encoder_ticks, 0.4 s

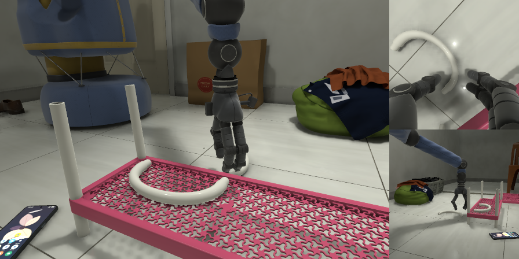R joints 85 -17 114 71 66 2 -98, 882 -374 67, 1 3 -100, 68 -73 -2, 57, tips 0 -40 177, 15 39 179, -15 39 178. Torso joints 63. Camera 1091 -924 340, -45 83 -31, 88 47 -3
3019,1852,3343,2851,2794,2073,934,57,0,-40,177,15,39,179,-15,39,178,63

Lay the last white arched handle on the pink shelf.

2993,1869,3362,2822,2764,2070,939,39,0,-31,177,15,29,179,-15,31,178,62
